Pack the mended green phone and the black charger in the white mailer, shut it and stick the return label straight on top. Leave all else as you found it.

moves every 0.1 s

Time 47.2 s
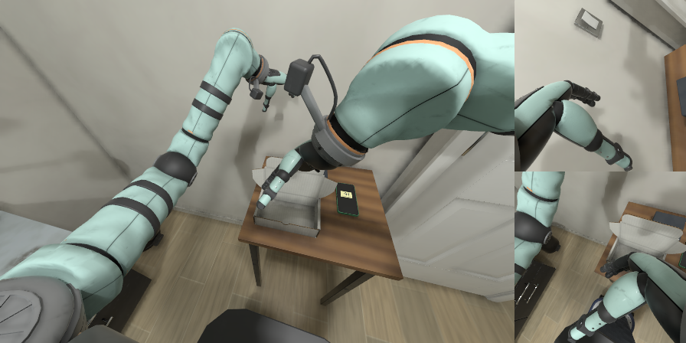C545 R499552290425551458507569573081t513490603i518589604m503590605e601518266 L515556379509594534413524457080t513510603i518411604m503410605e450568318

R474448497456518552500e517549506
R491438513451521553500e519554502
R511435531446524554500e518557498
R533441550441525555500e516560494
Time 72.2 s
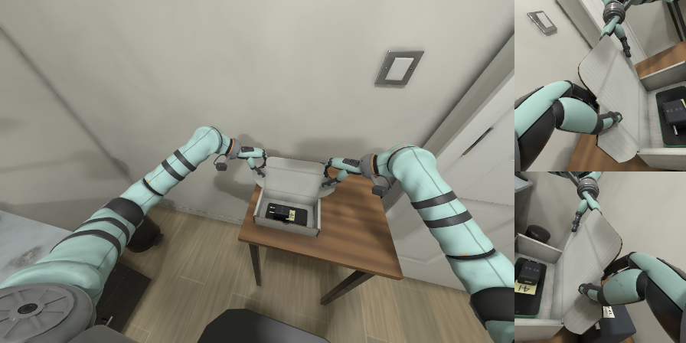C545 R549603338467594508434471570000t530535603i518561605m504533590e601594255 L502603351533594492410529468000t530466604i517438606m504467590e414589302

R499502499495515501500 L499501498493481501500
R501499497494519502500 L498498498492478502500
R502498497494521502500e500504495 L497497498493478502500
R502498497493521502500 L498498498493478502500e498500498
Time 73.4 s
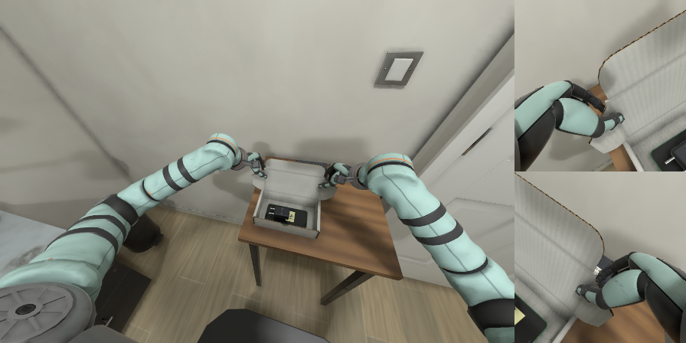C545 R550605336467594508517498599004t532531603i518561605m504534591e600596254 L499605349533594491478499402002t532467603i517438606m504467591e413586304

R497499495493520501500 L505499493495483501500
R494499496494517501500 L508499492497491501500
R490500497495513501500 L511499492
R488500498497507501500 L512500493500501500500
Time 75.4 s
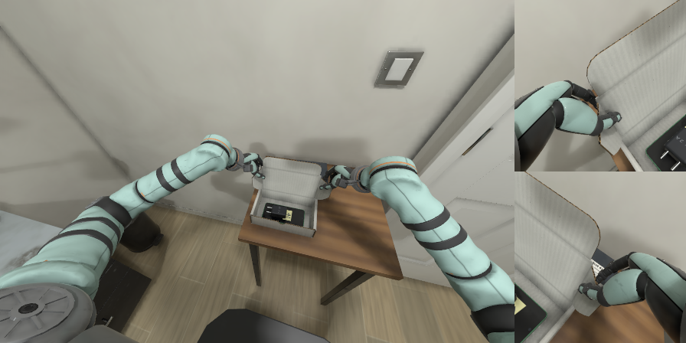C545 R550604334467594508512496599000t531535603i518561605m505532590e601597252 L498604348533594491462505408000t530465603i519444604m504468590e409586302

hold
R500497499t491494502i500493500m499518514 L500498498t488508502i499502502m499480515
R498492499t482480502i500499500m499525513 L500493498501500500500t483516502i499497502m499471516
R497487499t481477501m499523511 L499487498i499496501m499478511
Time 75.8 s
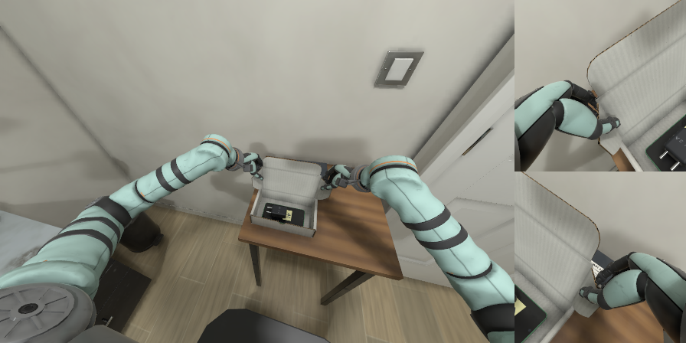C545 R550603334467594508512495599011t523529605i518557605m504547601e601596253 L498603348533594492462505408012t520472605i518443606m504451603e409586302

R496485498501501500500t486487499m500513504 L499484498501501499500m500489503
R495484498t496498499i500501500 L499484499e501496503
R495484499t501503500 L498485500500501500500e501496503
R498485500500500501500 L496486501499502499500
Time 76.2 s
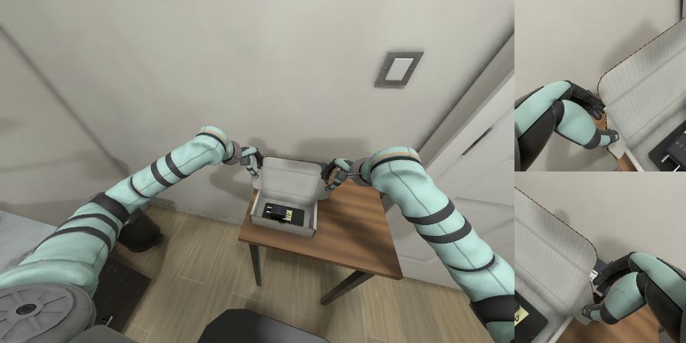C545 R548597334468594509513495599030t511517604i518560605m504559605e601593256 L498597348534594492461506408028t513481605i517440605m504441606e409583303

R506489504499498503500 L494489505498504498500i500501500
R514495508497495506500t501501500 L492494509496505498500
R517501509496493507500 L492499511495505498500
R515506508496494506500 L493504510495505498500
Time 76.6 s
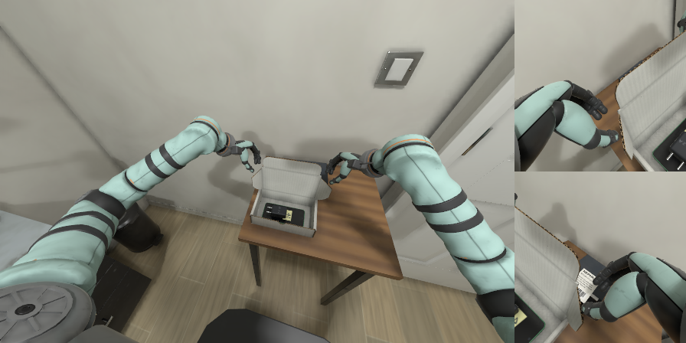C545 R552595337460592503507499600028t513518604i518560605m504559605e603591256 L494595351535592484455502411028t513481605i517441605m504441606e407581303

R508512504498496503500 L495509507496504498500
R500516500 L498512503497503499500
R494513497500500500500 L501512498
R490507495 L504511495
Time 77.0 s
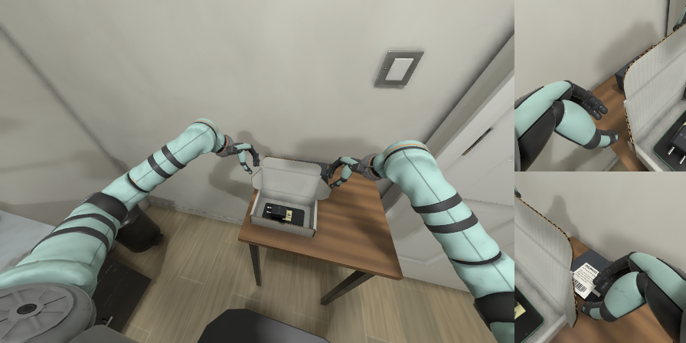C545 R553601338458591500503502600028t513519604i518560605m504559605e602594255 L493600353536591478451499413028t513481605i517441605m504441606e407583302

R488502493 L507506492
R487499493 L509501490
R487499494 L509499489
R487499496 L509499489
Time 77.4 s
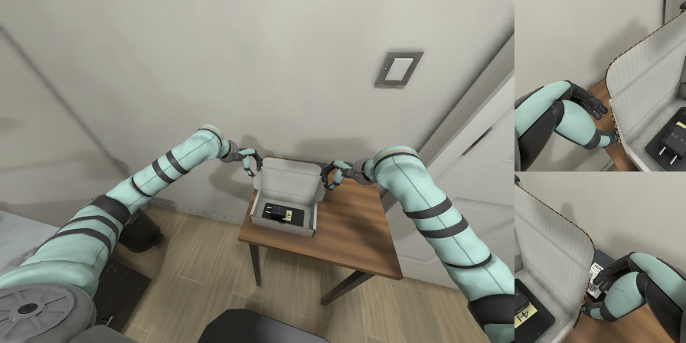C545 R548602335458591500503502600028t512519604i518560605m504559605e601595255 L497602349536591478451499413027t512481605i517441605m504441606e408585302

R487499497 L508499491
R488499498 L508499492
R493499498 L505499495t502500500
Rt503501501
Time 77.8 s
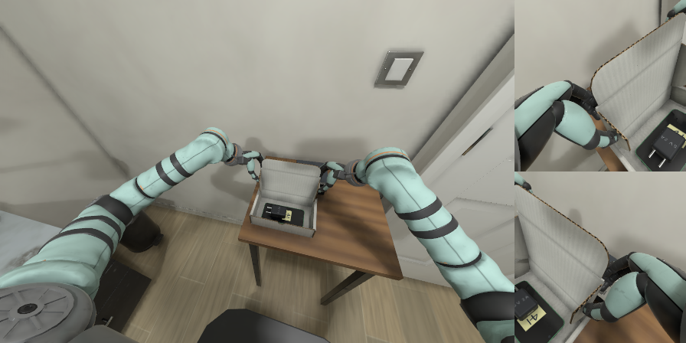C545 R543602335458591500503502600028t511519604i518560605m504559605e599596256 L500603347536591478451499413028t511481605i517441605m504441606e410586302

L501498498
Rt504501501 Lt503500500
Lt503500499
R499499499 Lt504500499
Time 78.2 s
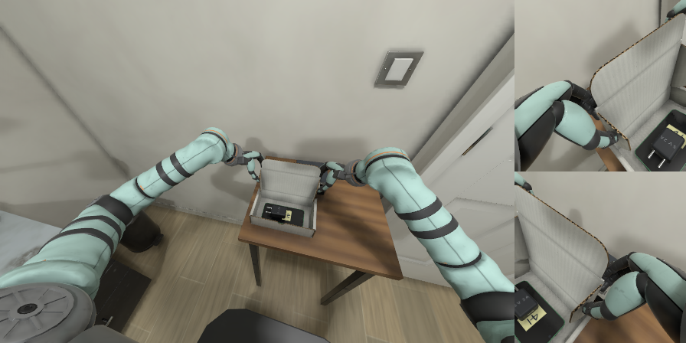C545 R543602335458591500503502600028t511519605i518560605m504559605e599596256 L500603347536591478451499413028t511482604i517441605m504441606e410586302

Rt504500500
Lt504499500
Rt504500499
Lt504498500
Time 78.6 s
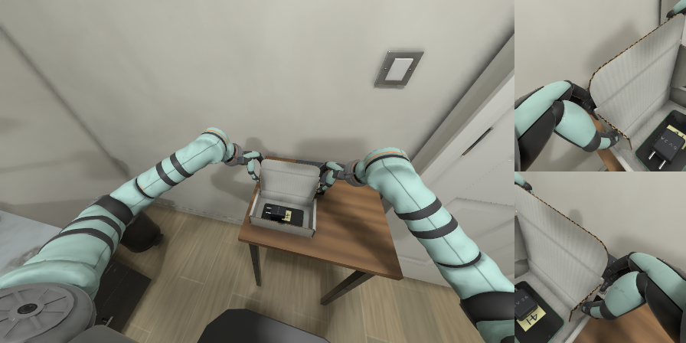C545 R543603335458591500503502600027t513519605i518560605m504559605e599596256 L500603347536591478451499413029t512482604i517441605m504441606e410586302

hold
hold
Lt503498501
hold
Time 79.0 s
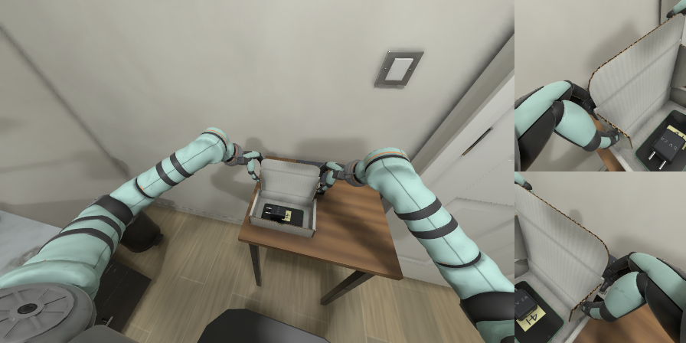C545 R543603335458591500503502600028t513519604i518560605m504559605e599596256 L500603347536591478451499413028t513482604i517441605m504441606e410586302

R499500495505500499500 L499500495505499498500
R496503489514500496500e497520482 L496503489513499496500t503498500
R494506484520499494500e495528472 L494506483518499495500
R494508482521499494500t502499501 L494508481520499495500
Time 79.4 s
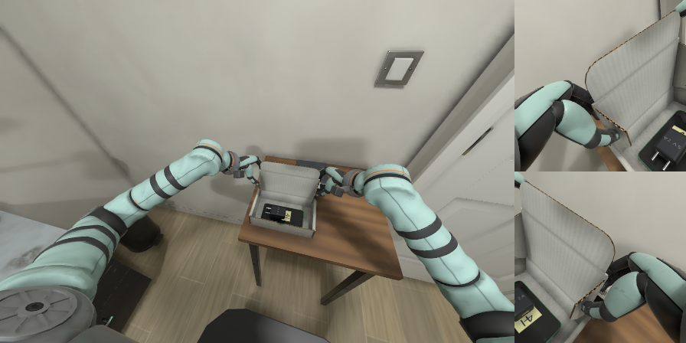C545 R542604332462591515502484599027t514520604i518560605m504559605e598603249 L498604343541591494452515414027t514480605i517441605m504441606e405591295

R495509483522500495500 L495509482521500494500e491533463
R496510484522500495500t501499501 L496511483522500494500t501500500
R496512484523500494500 L496513484522499494500
R496513485523500494500 L497513485523500494500t500501500
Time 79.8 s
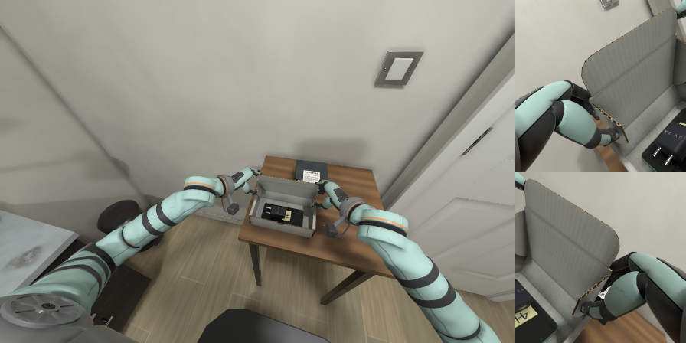C545 R541608326470584545499453588029t514518605i518561606m504559605e596614232 L497608338549584523455546423027t515480605i517439606m504441606e402605278

R496514486523499493500i500498500 L497514485524500494500
R497514487522498492500t500501500 L497515486523501495500t499501499i501502499
R498513489516494490500 L497514489520505500500
R500509493507489487500i500497499 L497511493514511508500
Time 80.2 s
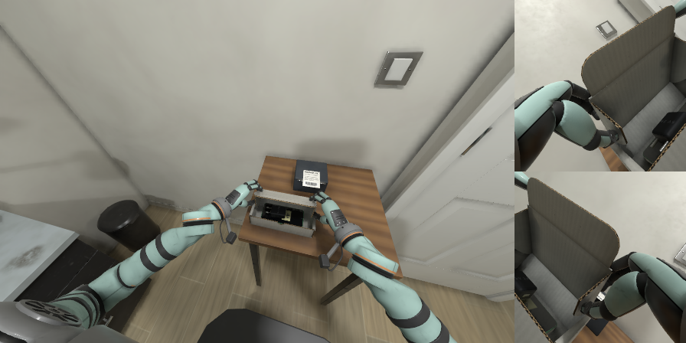C545 R540614322476571567488430570030t513518605i518561606m504559605e594619218 L495613334554570547456571445029t513481604i518439605m504441606e401613261

R501506496499485485500 L497508496507515514500i500503500
R502504497494483484500t501502499i500497499 L497505498503517516500t500497500m500502499
R502503497490483486500 L497503498499517517500t501491499i499506499m500504499
R503502498487483488500t499501500i500498500e540439539 L498503499495517518500t501487497i499508498m500505498
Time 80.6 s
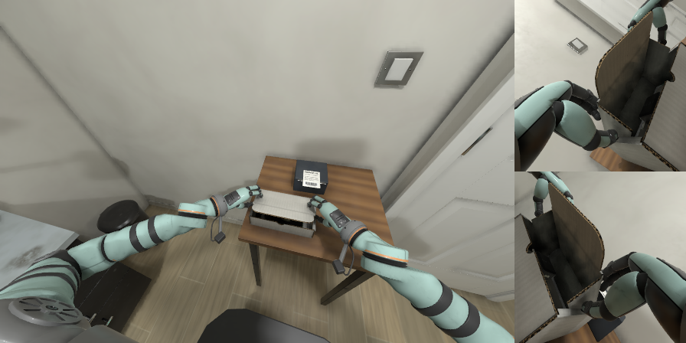C545 R540617320478580557457440568027t514520604i518559605m504559605e612603227 L494617332548579539430561463024t513479604i518440605m504442605e390594277

R503503498485484490500t499499500 L498504499492517517500t500502501i499500500m500498500
R502503499483484492500 L498504499489516517500i500499501
R502503499483486493500i500501500 L497504500488514515500t499508502i501498501m500496501
R502503500485489495500 L497504500489512512500
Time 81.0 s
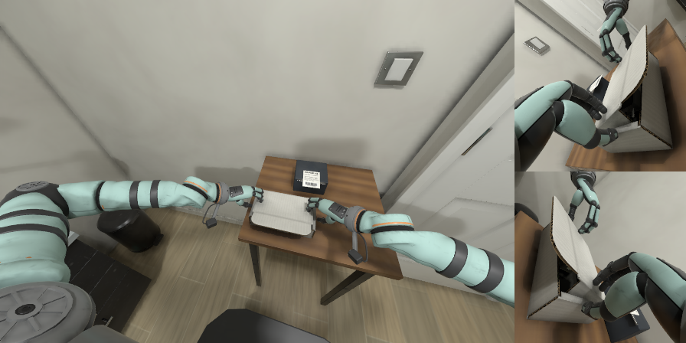C545 R541620319480593532435463566028t513519604i518559605m504559605e621577243 L493620331534592517411538476027t513479604i517439606m504441605e392563298

R501502500487491497500 L498503500491509509500e527443529
R501499499492495499500 L498500501495504506500i500502499
R501496499 L500497500498501503500i500503499
R500487502497500500500 L502488501497500502500i500504499
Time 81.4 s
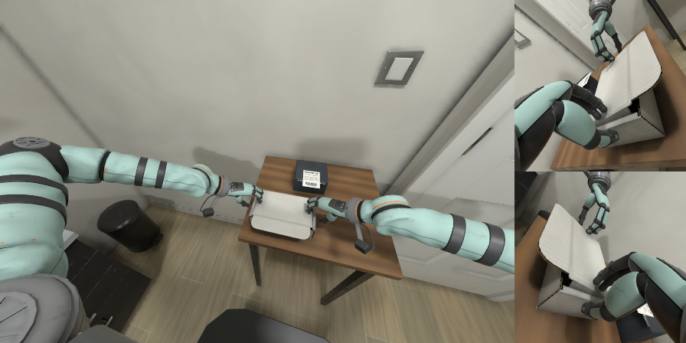C545 R541620319480596519429472565028t513519604i518560605m504559605e621565250 L492620332527596507406528480028t513481605i518439605m504440605e399547305

R501479507495501501500 L503480505495499502500i500503500
R503477510494503502500 L503477509494497501500
R504478512494505502500e496478510 L503478512493494501500
R504482512494507502500 L503481512494493501500i500499500
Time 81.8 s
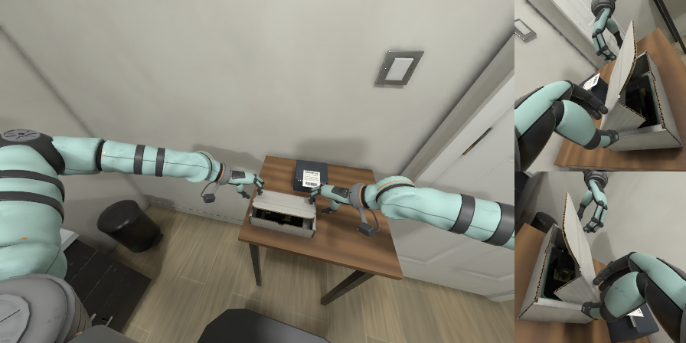C545 R543611323478597512432476570028t513519604i518560605m504559605e620556254 L493612336525597500407524473027t513481605i518442605m504440605e400543305

R504486510495507502500 L503486510495493501500
R502492505498505501500 L501492505
hold
R500498499 L500498499
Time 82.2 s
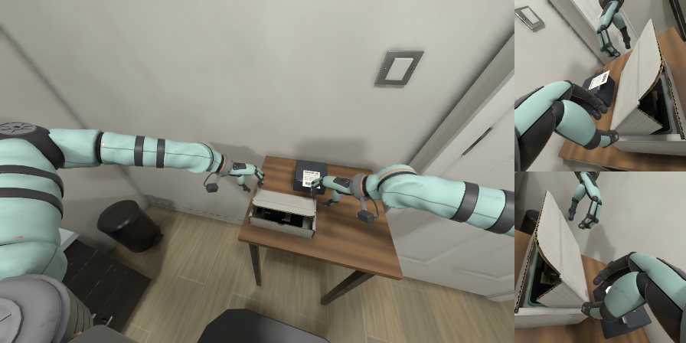C545 R543608326477597509438478576028t513519604i518560605m504559605e620553255 L494608339524597497408522466028t513481605i518440605m504440605e401541306

hold
hold
R492491495507497493500t500503500i500498500m500497500 L512496503501506503500t500504500i500497500m500497500
R483482490515494487500t500505500i500496500m500495500 L526494507503513506500t500509500i500491500m500491500
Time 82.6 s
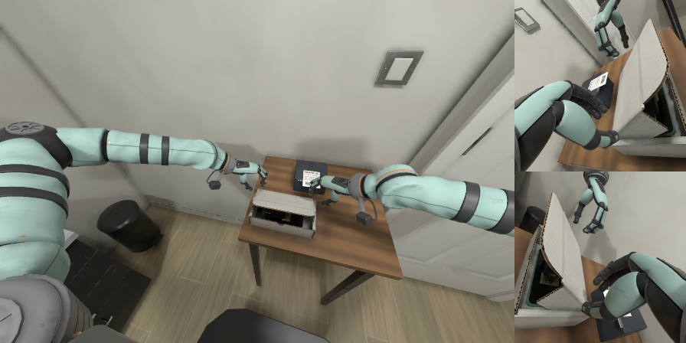C545 R541606325484597516434477572026t513520604i518559605m504558605e620553255 L497608340521598497406519472031t513483605i518439605m503439605e403542307

R477479484519493484500t500505500m500495500 L538497511504519509500t500514500i500486500m500486500
R473480478520492483500t500504500i500496500m500495500 L546502513504524511500t500513500i500487500m500487500e557515528
R470481475520492484500t500504500i500496500m500495500 L548508513505525511500m500492500e565517525
R468484473521492484500t500504500i500496500m500495500 L544513512505523510500m500497500e564518517
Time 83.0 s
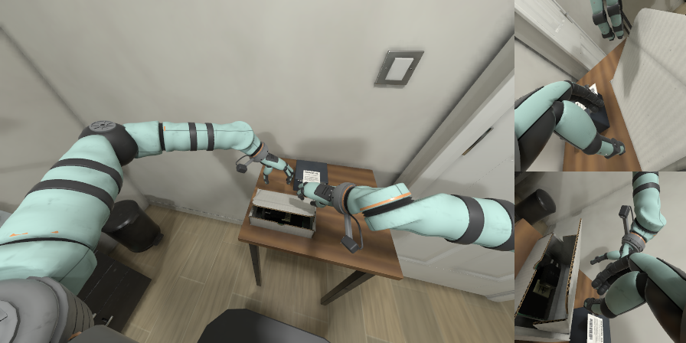C545 R530597316504590544421476556015t513525604i518554605m504552605e617554258 L516610346505600498400505508059t513496605i518425605m503425605e425548318

R467488473521493484500t500504500i500496500m500495500 L529518507503515506500
R467492476521494484500t500504500i500496500m500495500 L513522502502507503500
R468498480522494484500t500504500i500496500m500495500 L503524500502502501500
R471504484522495484500t500504500i500496500m500495500 L499525500
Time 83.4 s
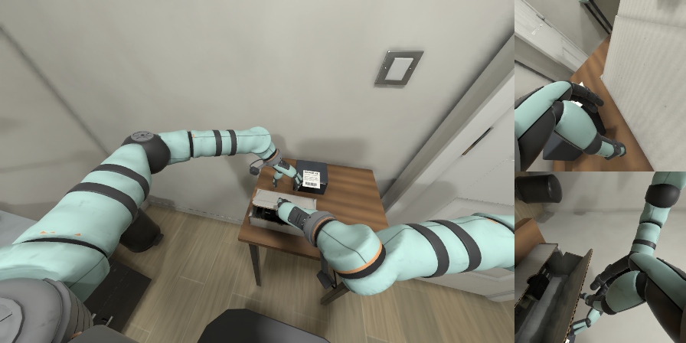C545 R516595308518568572411480540005t513530604i518549605m504546605e605562269 L522621348500600499402500519060t513497605i518424605m503425605e438556320

R478509489518496487500t500504500i500495500m500495500 L499522500
R486511493513497490500t500504500i500495500 L500518499
R493507496508498494500t500505500i500495500 L501510499
Rt500503499i500498499m500499499
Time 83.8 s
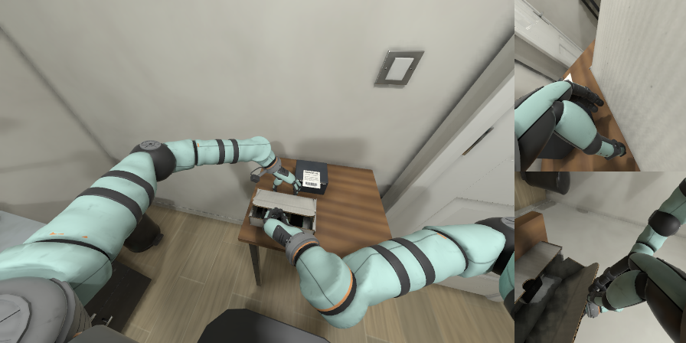C545 R511598306522552583407485534000t513534605i518544606m504542606e596571273 L522628348500600500402500519060t513497605i518424605m503425605e440561319

Rt501513495i499491496m500496497 L500499498
Rt503523488i498485492m500492495
Rt502516493i499489495m500495497
Rt501506498i499495498m501499500
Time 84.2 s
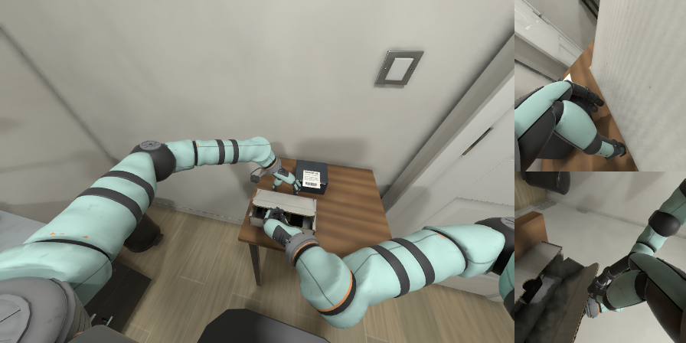C545 R511598306522552583407485534000t512540602i519542605m502539603e596571273 L522628348500600500402500519060t513497605i518424605m503425605e440561319

R501499501t501498501i499499500m501502502 L499498497
R502501504499500500500t500499500i499499500m501501501 L498497493
R502502506 L497497492
R501503506 L498498495500501500500
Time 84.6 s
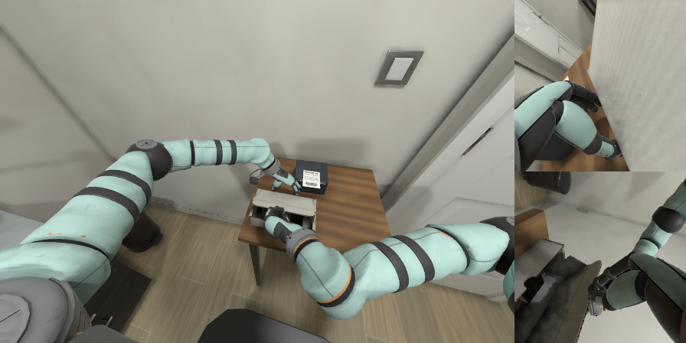C545 R512599309522553582407486534000t513537603i519544606m504540605e597570273 L521628346500600500402500519060t513497605i518424605m503425605e438561319

R500505503t500501499
R500508498502501500500e499504499
R500510496503501500500t501511495i499491496m500497498e498508498
R500510497504500499500t503521489i498483491m500493495
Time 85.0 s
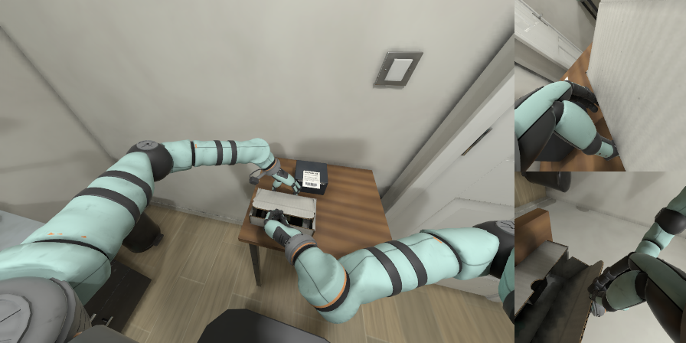C545 R512603308523550584407485534000t512539602i519543605m503540604e596572273 L521628346500600500402500519060t511497605i518424605m503425605e438561320

R500510497504500499500t504526485i497480489m501491494 Lt502500500
R499511498504500499500t505525486m502492495
R500511499504500498500t505523487
R500511501505500498500 Lt503500500
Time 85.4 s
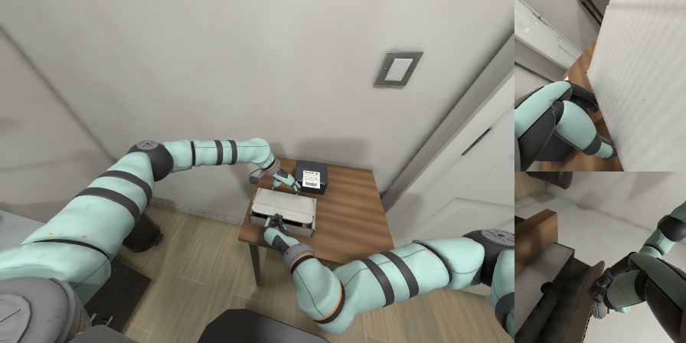C545 R511607307523544587407485533000t511543601i518540604m502540604e595578272 L521628346500600500402500519060t510497604i517424605m503425605e438561320

R501512503505500499500 Lt504500500i501500500
R502512504504500499500 Lt506500500
R503511506504501499500t505520488 Lt507501500
R503511509504501499500 Lt508501500
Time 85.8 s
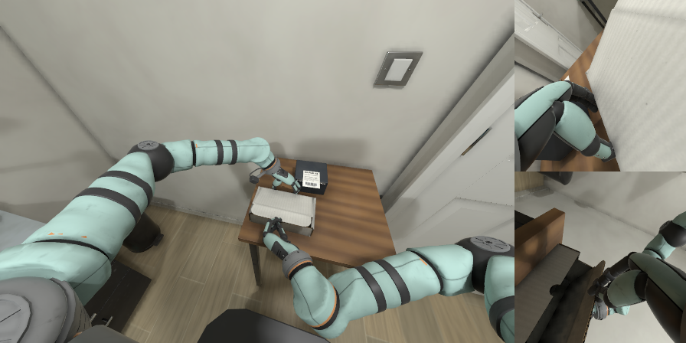C545 R511611307524537590407483532000t511546599i518540604m502540604e594581270 L521628347500600500402500519059t507496604i516424605m503425605e439561320

R504511511503500499500t505518489 Lt510501500
R505511514t505516490e501493503 Lt512502501i503500500
R506510517498501500500e502490505 Lt515502501
R507509519496502500500t504511493i498485492e503489504 Lt518502501
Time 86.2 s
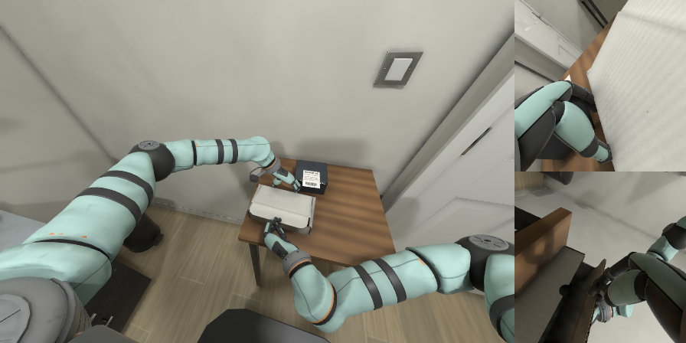C545 R511614309522537590406484530000t512553595i518539603m502541604e594581271 L521627348500600500402500519059t502496603i515425605m503425605e439561320

R508509522494502501500 Lt520502501i505500500
R508508524494502501500t503507497 Lt523502501i506500500
R508507521495503501500t502499504m502493496 Lt525501501i506500500
Rt502495507 Lt527501501i507499500
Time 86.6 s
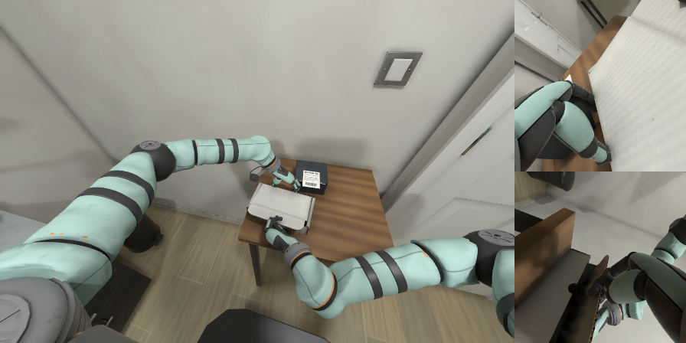C545 R512617312520544588406484530000t514564585i518538603m503537602e595578272 L521627349499600500402499520058t500496603i515425605m503425605e440561320

R500499500500500500500t501493509 L500499499500500500500t530501501i506499500
R499498499 Lt531501501i506499501
Rt502495507 Lt527500499i504499500
Lt523499499i498500500
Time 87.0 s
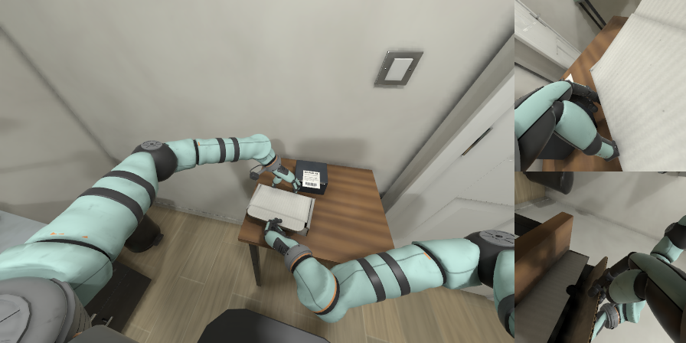C545 R511616310518543588405483528000t513562588i518537602m504536602e595578271 L521627349499600500402499522060t511498604i521424605m503425605e440561320

R502501505 Li498500500
R502501505t502496506i498488493 Li497500500
R501500502501503499500t501491508i499492495m500499499 L499501493500500500500t523499499
R499499497502502499500t499478514i500503500m500508502 L499501491500502499500
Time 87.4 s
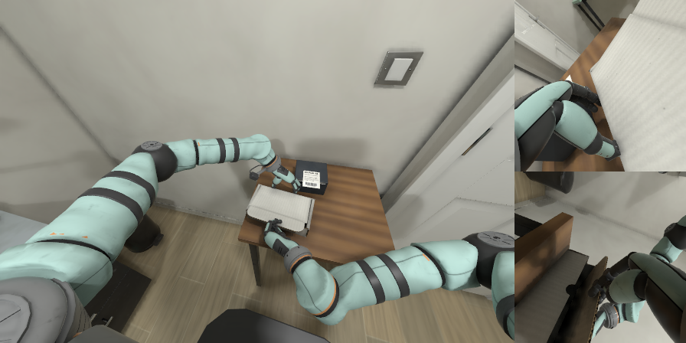C545 R511616309519542589405483528000t513562588i517537602m504536602e595578271 L521627348499600500403499524062t514499605i518424605m503425605e440562320

R497499494502502499500t497468516i501513503m499511502 L499502489500503499500
R497499493502502498500t498469515i501516503m499516503e493507500 L498503489500503499500t520496498
R497498493t498470515i500516503m499518505e494505501 L499503492
R496497493i500517503m499521506e495505500
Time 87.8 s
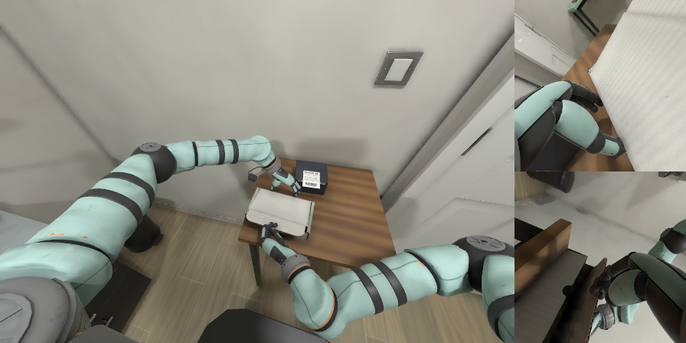C545 R509615305520540590405484528000t512557591i518542602m503548604e594581271 L521627346500600501404500529062t521500604i518424605m503425605e440562320

R496495493499501501500t498471514i501515504m500509503e497505500 Lt511495499
R498494493497501501500t498469513i501509502m501501501e499502500 Lt508495500
R499496496497501501500t502473508 Lt506495500
Rt504477505i500499500 Lt504496500
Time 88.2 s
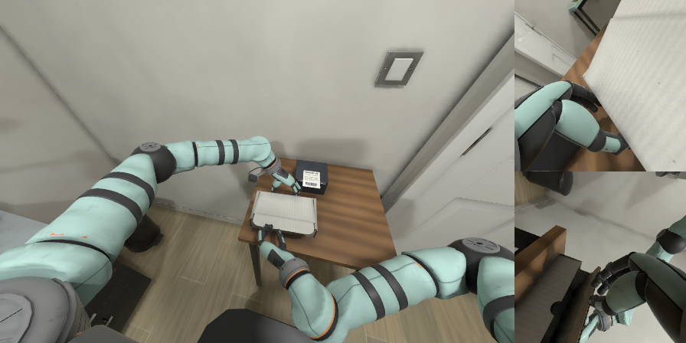C545 R508613302520543588406484529012t510528604i519553605m503553606e592583270 L521628346500600500404500528060t525496604i517424605m503425605e439562319

Rt505482503 L499500497500500500500t501497500
Ri499499501 L499500497t499498501
Rt503490501i498501501m500502500 Lt498500501i501500500m500499500
R500496494500501500500t500497499i499507501m500508500 Lt492503500i501499500m500498500
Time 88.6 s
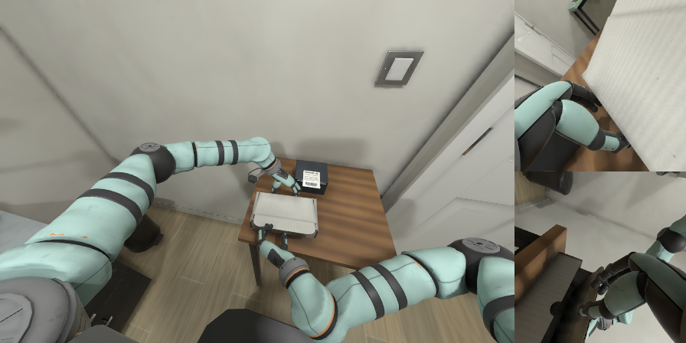C545 R508613302520543588406484530027t515514606i518553606m503554606e592583270 L521628345500600500404500528059t523495605i517424605m503424605e439562319

R499491487499502501500t498497498i500512500m500515499 Lt490504500i501498500
R502479491497506507500t498499499i500512500m500514499 Lt491503499
R508467501493512513500t499499499i500507499m500507499e502508493 Lt495502500
R511466507491515517500m500501500e502509493
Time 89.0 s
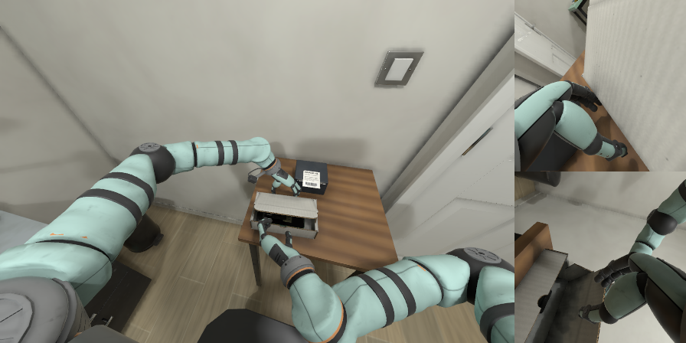C545 R510603301525553581413474543041t513513605i518565605m503568605e592587268 L521628345500600500404500528064t514499605i518422605m503423605e439563319

R511470510490516519500e499513491
R510477511488516520500m500498501e494517491 Lt499500500
R509483511488517520500e490520491
R508488510489518519500m500499500e483523491 L501499497500498500500i499500500
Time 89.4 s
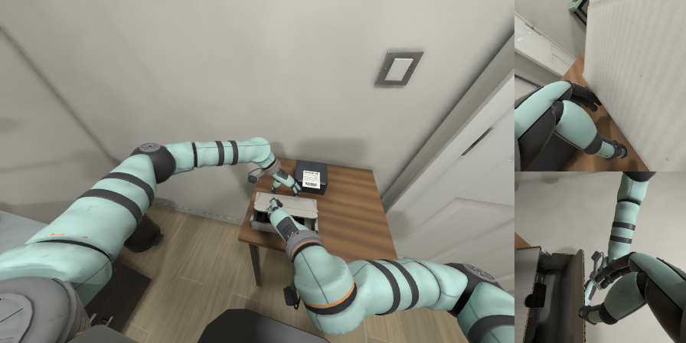C545 R515596305523574563438462568040t513513604i518566605m503566606e590595264 L521628345500600500404500528064t513499605i518422605m503423605e439563319

R507491510489519517500e475525491 L502499496500496500500
R506494510489521516500e467526491 L502499495500496500500
R505495510490522515500 L501498494500495500500
R504496511491523514500 L501498494500495500500
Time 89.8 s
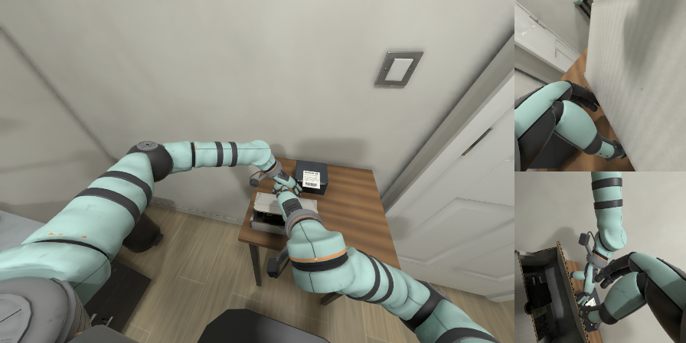C545 R517594310519589541472465589040t513513604i518566605m503565605e576606259 L521628344500600500402500521064t513499605i517423605m503423605e438561319

R504497512491523513500 L501499495500495500500
R502499514491523513500 L501499496i501500500
R500501516491523514500e464500501
R498502516493520513500e480493509
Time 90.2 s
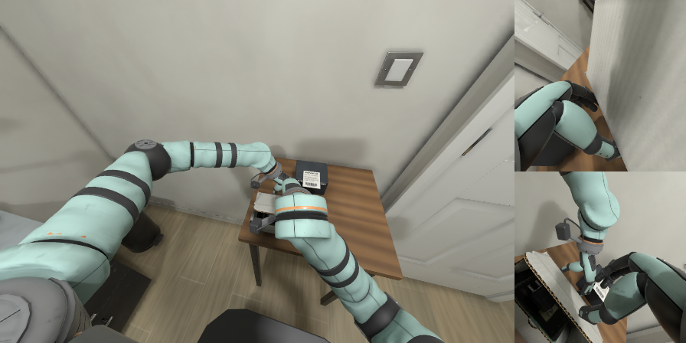C545 R518595316510597522511477597040t513513604i518566605m503565605e556611257 L522628343500600500402500517064t513499605i518422605m503423605e438560320

R498502516495516510500e491490512
R498501510497509506500e497493509 L501498498
R499499502499503503500e501496504 L501498498
hold
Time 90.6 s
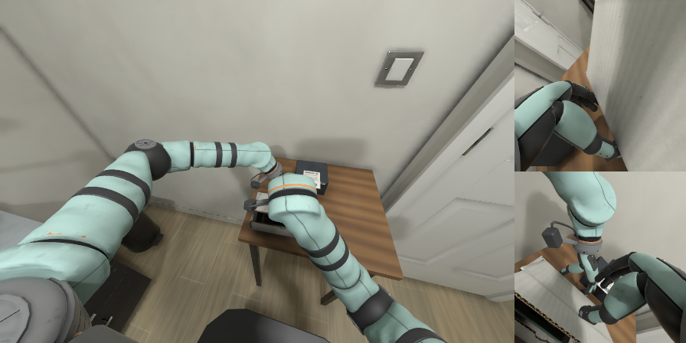C545 R517596319504599516524484596040t513513604i518566605m503565605e552609259 L522628343500600500402500517064t513499605i518423605m503423605e437560319

R501498498501500500500
hold
hold
R499503494502499499500e510501500
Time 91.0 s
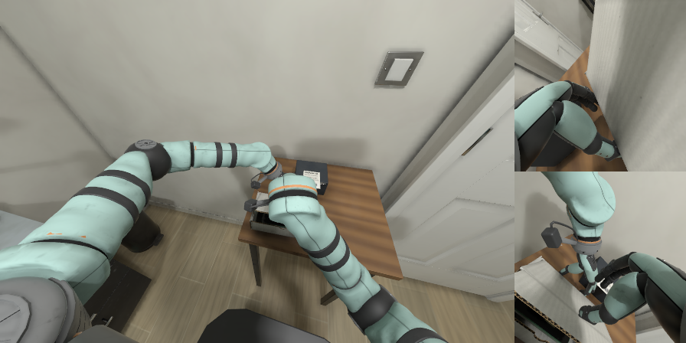C545 R517596319504598517524482596040t513513604i518566605m503565605e553609259 L522628343500600500402500517064t513499605i518423605m503423605e437560319

R497509488504498499500e520502499
R498513486e522503497
R498516486502499500500
R498518487502500500500t499500500
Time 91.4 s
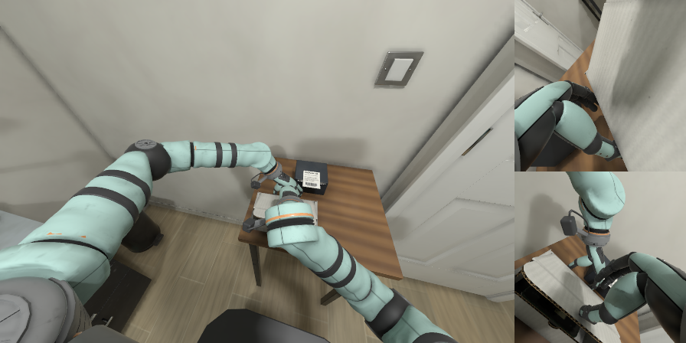C545 R515603314505597522522477595039t513514604i518566605m503565605e561611257 L522628343500600500402500517064t513499605i518423605m503423605e437560319

R498519488501500499500
R498519489t499499500
R499520491501500500500
R499519493502500500500e518499498
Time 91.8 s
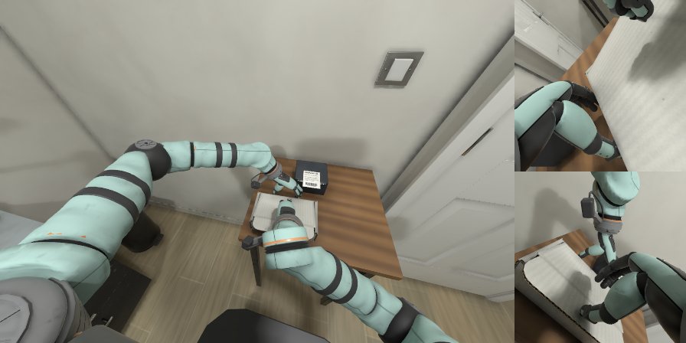C545 R515612310506597524522475594039t513514604i518566605m503565605e566613254 L522628343500600500402500517064t513499605i518423605m503423605e438560319

R499517494502500500500t499497500e517497500
R500515495504500499500e515498500
R500514495506500499500
R500512495509499498500t499497501
